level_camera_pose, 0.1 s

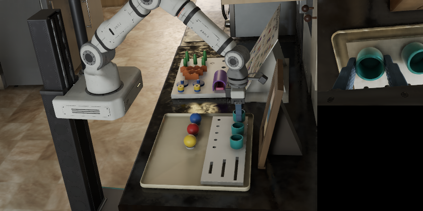R 192 889 1502, 0 100 0, -19 0 -98, 44. Base. Camera 939, -5 48 88, 99 11 0
R548722626500600500481500402044 B500500500

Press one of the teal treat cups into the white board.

R547714628500600500481500402034
